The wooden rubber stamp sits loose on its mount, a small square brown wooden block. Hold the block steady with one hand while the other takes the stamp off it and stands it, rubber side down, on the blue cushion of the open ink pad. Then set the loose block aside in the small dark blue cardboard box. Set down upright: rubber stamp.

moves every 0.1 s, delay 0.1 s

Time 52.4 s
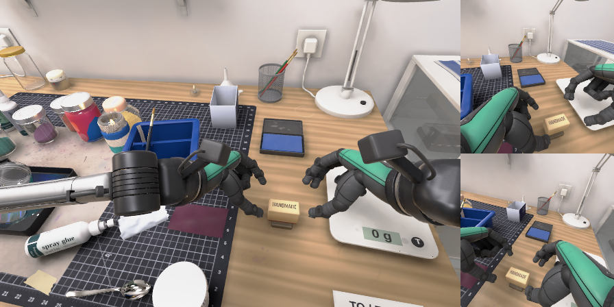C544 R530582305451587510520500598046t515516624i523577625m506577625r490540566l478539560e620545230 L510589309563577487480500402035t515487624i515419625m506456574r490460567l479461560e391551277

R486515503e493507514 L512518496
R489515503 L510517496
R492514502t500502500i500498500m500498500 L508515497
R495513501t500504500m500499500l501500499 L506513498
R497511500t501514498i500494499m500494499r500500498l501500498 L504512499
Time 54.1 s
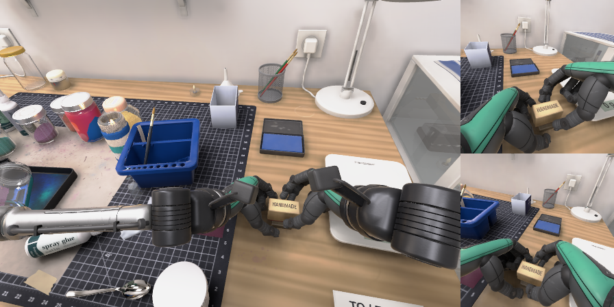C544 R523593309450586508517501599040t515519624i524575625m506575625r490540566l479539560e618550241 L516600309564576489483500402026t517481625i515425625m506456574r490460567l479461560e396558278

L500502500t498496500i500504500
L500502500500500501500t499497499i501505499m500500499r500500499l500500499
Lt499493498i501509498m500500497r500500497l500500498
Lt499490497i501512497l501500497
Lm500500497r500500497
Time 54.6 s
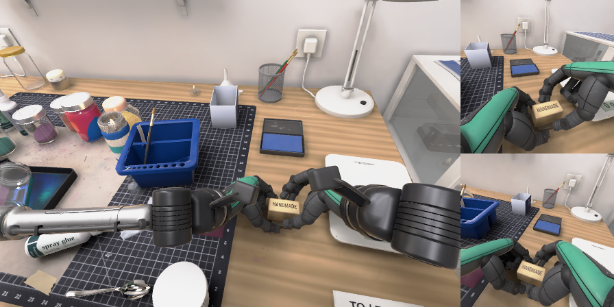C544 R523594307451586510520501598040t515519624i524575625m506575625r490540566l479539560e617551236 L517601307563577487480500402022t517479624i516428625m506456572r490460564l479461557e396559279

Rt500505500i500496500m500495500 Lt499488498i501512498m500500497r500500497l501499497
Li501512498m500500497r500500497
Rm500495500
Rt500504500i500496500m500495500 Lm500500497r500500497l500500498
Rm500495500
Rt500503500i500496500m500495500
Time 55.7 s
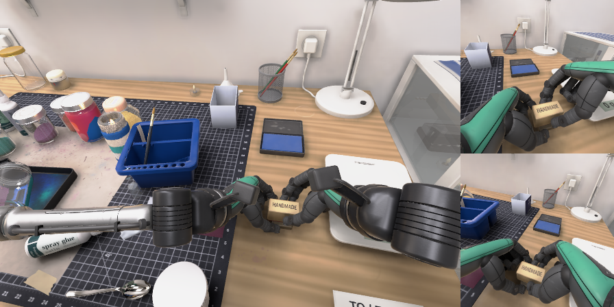C544 R523594307451586510520501598027t515524624i524566625m506566625r490540566l479539560e617551236 L517601307563577487480500402021t517479624i515429626m506456564r490459557l479459552e396559279

Rt501511498i499498499m500494499r500500497l500500497
Rt501513497i499495499m500493498l501500497 Lr500498499
Rr500500497
R501496500r500500497l501501497
R502488500
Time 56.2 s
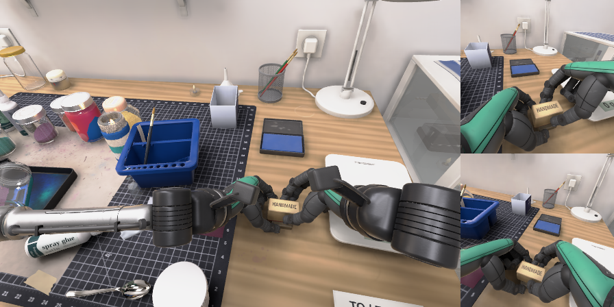C544 R523593309450586508517501599023t515527624i523566625m506565625r490540563l479539557e619550241 L516600309563577489483500402022t517479624i515429626m506455563r490457556l478458551e397558278

R504479503r500500497
R506472509r500500497l500500498
R508471521
R509476535r500501497l500500498
R509484546
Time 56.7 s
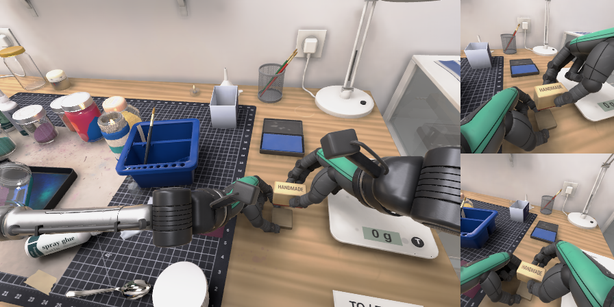C544 R525582314450586508517500598023t515527624i523566625m506565625r490540559l479540553e619546242 L516600309563577489483500402022t517479624i515429626m506455563r490457556l478458551e397558278

R507491551
R506497552t500510498m500492498r500501499l500501499e484497526
R505501552
R505504550501501500500
R504508545t500511497i500496499m500493497r499501499l500501499
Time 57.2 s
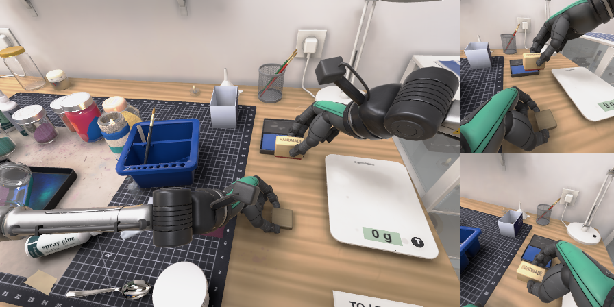C544 R530579339450586509520501598023t515526624i523565625m506564626r490542557l478541551e609545252 L517601307563577487480500402022t517479624i515429626m506455563r490457556l478458551e396559279

R504512538
R504515531
R503517524
R503518518
R502514511
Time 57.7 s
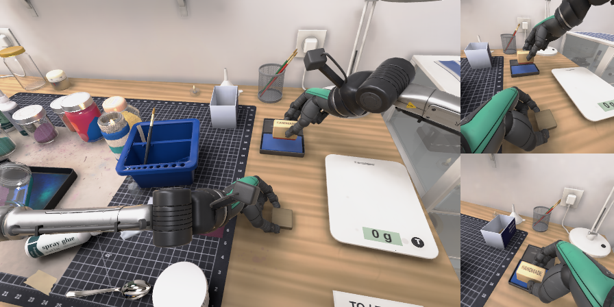C544 R532586356450586509520501598023t515526624i524565625m507564626r490542556l478542551e601548259 L517601307563577487480500402022t517479624i515429626m506455563r490457556l478458551e396559279

R501507505
hold
hold
hold
R500505501
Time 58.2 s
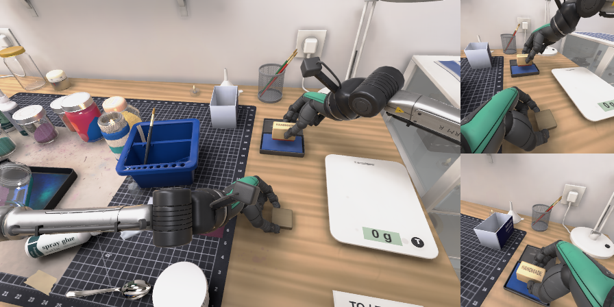C544 R531588361450586508517501598023t515526624i524565625m507564626r490542556l478542551e602548265 L516601309563577489483500402022t517479624i515429626m506455563r490457556l478458551e397558278

R499510502
R499512502
R499510502501500499500
R499508501
R499506501t500508498i500497499m499494497r500501500
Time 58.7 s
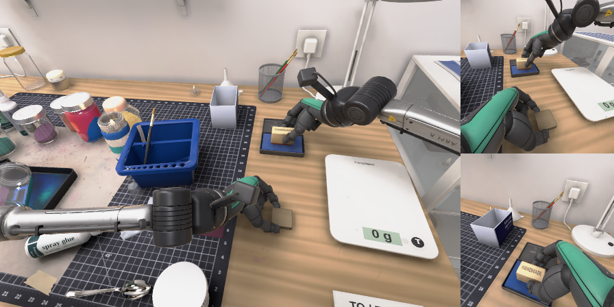C544 R532593359451587510520500598023t515526624i524565625m507564625r490542556l478542551e600551260 L517601307563577487480500402022t517479624i515429626m506455563r490457556l478458551e396559279

R500505501t500503500i500499500m500498500r500501500
Rt500499500i500501500m500501500r500499500
Ri500502500m500502501r500499500
Rt500499500i500503500m500503500
Rt500498500i500503500m500503500
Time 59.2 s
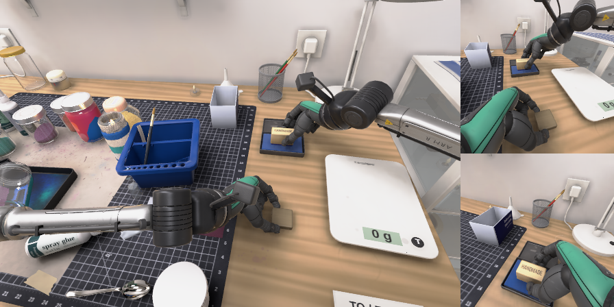C544 R530594362451587509518500598027t515524624i524566625m507566626r490542556l478542551e600551265 L516601309563577489483500402022t517479624i515429626m506455563r490457556l478458551e397558278

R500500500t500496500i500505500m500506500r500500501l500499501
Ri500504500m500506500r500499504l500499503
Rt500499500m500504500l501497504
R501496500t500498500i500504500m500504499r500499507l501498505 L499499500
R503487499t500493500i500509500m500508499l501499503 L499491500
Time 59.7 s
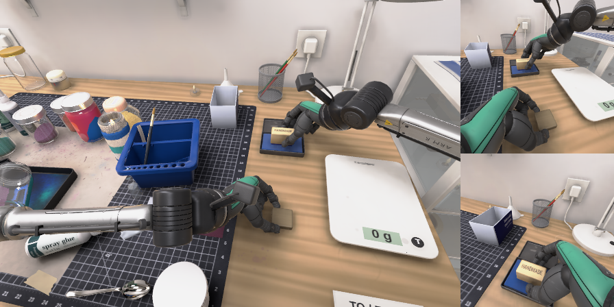C544 R530594362451587509518500598037t515521624i524572625m507573625r490541560l478539555e600551265 L516601309563577489483500402022t516479624i515429626m506455563r490457556l478458551e397558278

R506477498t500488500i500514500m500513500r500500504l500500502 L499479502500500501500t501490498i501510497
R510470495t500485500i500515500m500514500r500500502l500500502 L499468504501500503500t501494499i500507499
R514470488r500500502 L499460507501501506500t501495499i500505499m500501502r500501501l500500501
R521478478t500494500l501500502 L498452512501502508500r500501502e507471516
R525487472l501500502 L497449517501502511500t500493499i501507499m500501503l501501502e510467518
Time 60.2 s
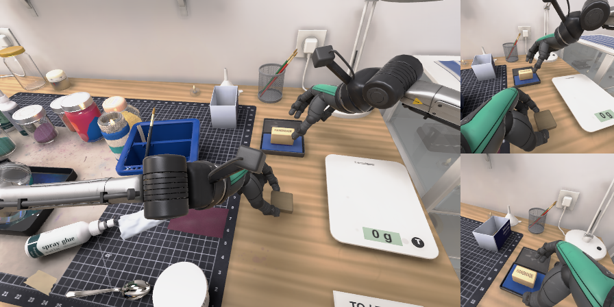C544 R537582356452587511521499598068t515505624i524589625m507588625r490540565l478539558e603547257 L516587309558580487479500402022t516479624i514428625m506455564r490457556l478458551e397554282

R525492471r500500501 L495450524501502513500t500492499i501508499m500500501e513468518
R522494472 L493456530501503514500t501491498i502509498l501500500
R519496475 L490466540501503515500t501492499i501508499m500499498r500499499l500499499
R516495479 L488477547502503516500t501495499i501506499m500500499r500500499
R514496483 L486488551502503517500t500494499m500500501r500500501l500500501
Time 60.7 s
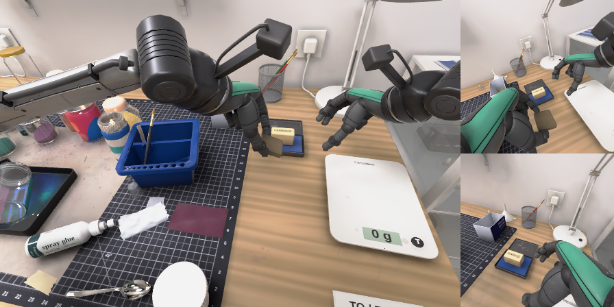C544 R547578345451587510518499598070t515504624i524589625m507589625r490540566l479539559e616543248 L510565328537592489478497403022t516479624i515429626m506455564r490457557l478459552e404538289

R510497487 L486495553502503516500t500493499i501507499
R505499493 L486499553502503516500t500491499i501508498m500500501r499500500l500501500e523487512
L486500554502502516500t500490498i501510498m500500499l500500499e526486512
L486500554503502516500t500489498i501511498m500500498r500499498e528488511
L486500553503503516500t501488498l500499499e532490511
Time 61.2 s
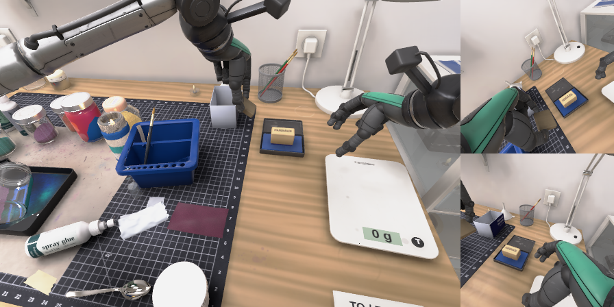C544 R552577337452587511521499598070t515504624i524589625m507589625r490540566l479539559e618543237 L503564354508599489471491405021t516479624i515429625m506456565r489458558l478459552e416531297

R500499500 L486501553503503515500i502512498m500499498e535491510
L486503551503502514500r500500499e536492508
L487505547503502513500i502512497l501500499
L488508541503501511500
L490511536503501508500
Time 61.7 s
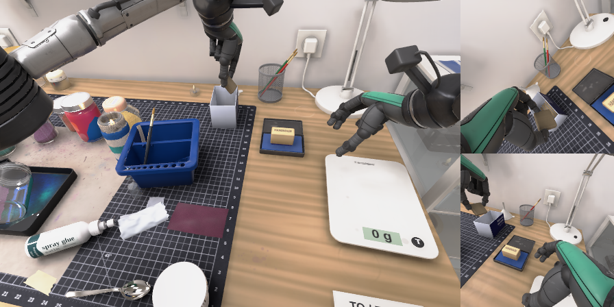C544 R552577337452587511521500598070t515504624i524589625m507589625r490540566l479539559e618543237 L495565382481598492469486406021t517478625i515429625m506455563r490457556l478458551e439526302

L492513530503501506500
L493514524502501504500
L495512517
L498507509502500501500
Lt501490498i501510498
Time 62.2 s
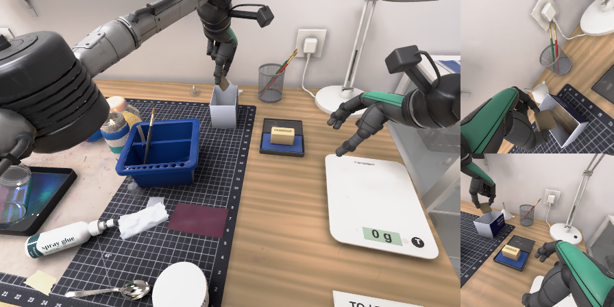C544 R552577337452587510521500598070t515504624i524589625m507589625r490540566l479539559e618543237 L492571393475597494468486406022t517479625i515429625m506455563r490457556l478458551e452528301

L499500501501500501500t500491498i500509498
Lt500495499i500505499
L500500500m500501502r500500501l500501502
L500504499t500494499m500501503r500501502
L498514498m500501503r500501503
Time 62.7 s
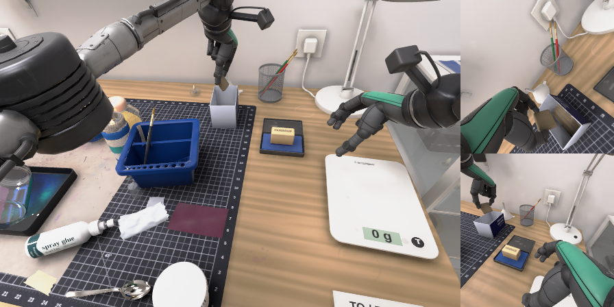C544 R552577337452587510521500598070t515504624i524589625m507589625r490540566l479539559e618543237 L492571393474596495468486406022t517479624i515429625m506455564r490457557l478459552e452528301

L497522497
L498525498500499499500
L499524499
L500523500
L500521500
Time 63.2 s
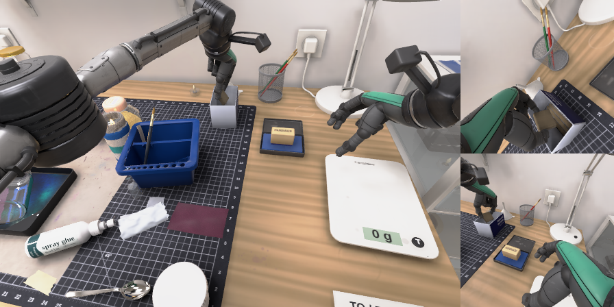C544 R552577337452587510521500598070t515504624i524589625m507589625r490540566l479539559e618543237 L491584392474597495469487406021t517479624i515429625m506456566r490458559l478459553e448534302

L501518500m500500501l501500501
L500516499
L500514500
L500512500
L500509499
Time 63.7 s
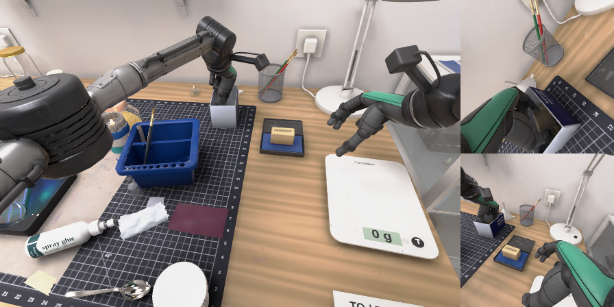C544 R552577337452587511521500598070t515504624i524589625m507589625r490540566l479539559e618543237 L491592392475597495469487406021t517478624i515429625m506456567r490458559l479459554e448538302

L500506500t500497500i501503500
L500504500t500499500i500501500
Lt500501500i500499500
Lt500502500i500498500
Lt500502500i500498500
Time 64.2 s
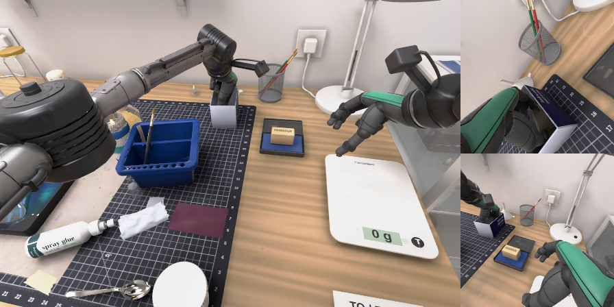C544 R552577337452587511521500598070t515504624i524589625m507589625r490540566l479539559e618543237 L491594392475597495469487406023t516480624i515428625m506456567r490458559l479459554e449539302

Lt500503500i500497500
hold
Li500498500m500500501r500500501l500500501
Lt499501500i500498500m500501504r500502503
L500494500t499501500m500501505r500502503l500500503
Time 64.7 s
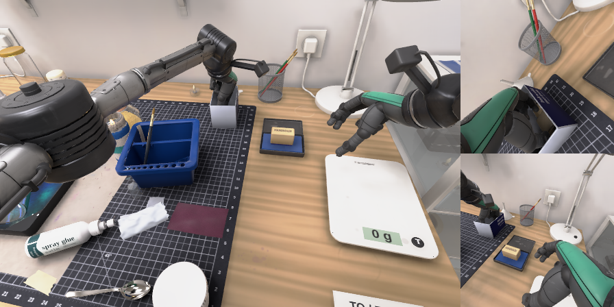C544 R552577337452587510521500598070t515504624i524589625m507589625r490540566l479539559e618543237 L491594392475597495469487406027t516483624i515424625m506456568r490459560l478459554e449539302

L500485500m500500505r500502503l500500503e500490501
L500474500m500500504r500500502l500500502e499484501
L499464499r500500502l500500502
L499456496t499505500i500495500r500500502
L498451492t499511500i500489500r500500502
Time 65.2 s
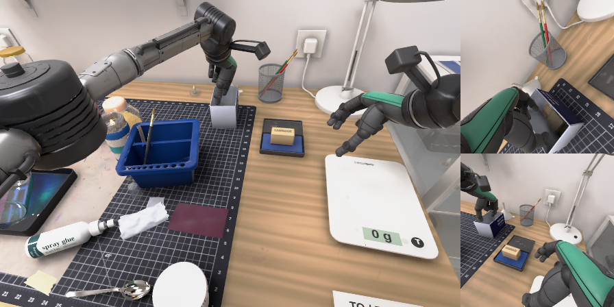C544 R552578337452587510521500598070t515504624i524589625m507589625r490540566l479539559e618543237 L491583392475597495469487406028t515483624i515423625m506457574r490460564l478459557e448534302

L496453485t499512500i500488500l500501501
L493461477t500508500
L492470472
L492477472l501501501e470489495
L493482475
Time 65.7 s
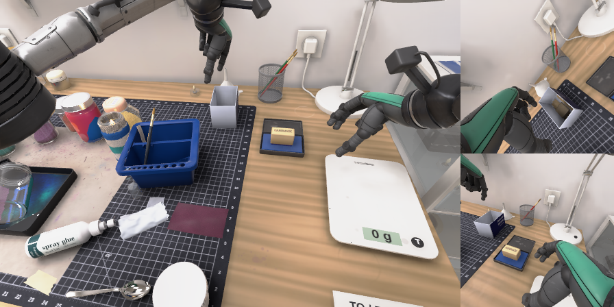C544 R552577337452587510520500598070t515504624i524589625m507589625r490540566l479539559e618543237 L489562382475597496469488406047t515495625i515411625m506457574r490460565l478460559e436526301

L494485478
L496490485
L498495493
hold
hold
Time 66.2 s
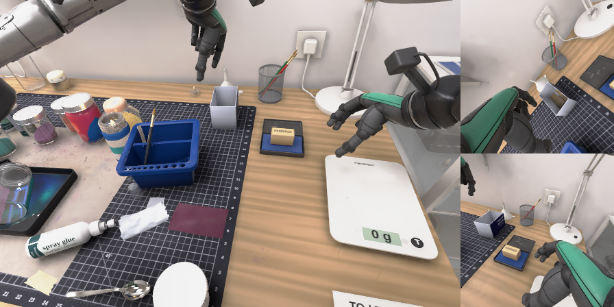C544 R551577341451587509518500598070t515504624i524589625m507589625r490540566l479539559e620542243 L484556376475597494472487405047t515495625i515411625m506457574r490460566l479461560e427523300

hold
hold
hold
hold
hold
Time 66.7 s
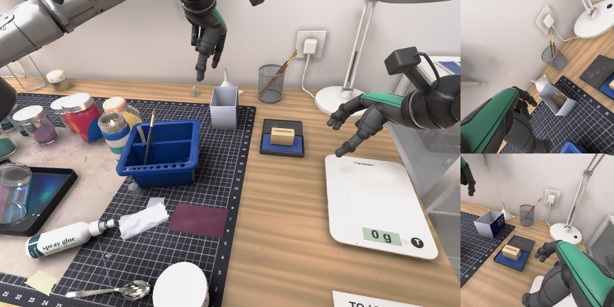C544 R551577341451587509518500598070t515504624i524589625m507589625r490540566l479539559e620542242 L484556376475597494472487405047t515495625i515411625m506457574r490460566l479461560e427522300

hold
hold
hold
hold
hold
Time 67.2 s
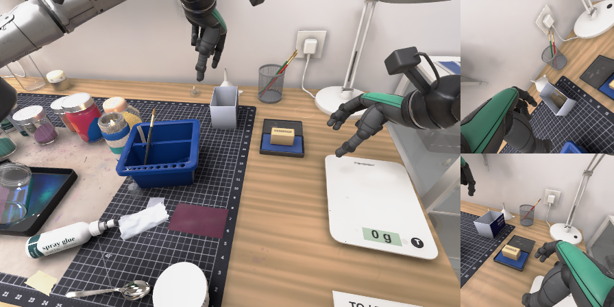C544 R551577341451587509518500598070t515504624i524589625m507589625r490540566l479539559e620542242 L484556376475597494472487405047t515495625i515411625m506457574r490460566l479461560e427522299

done
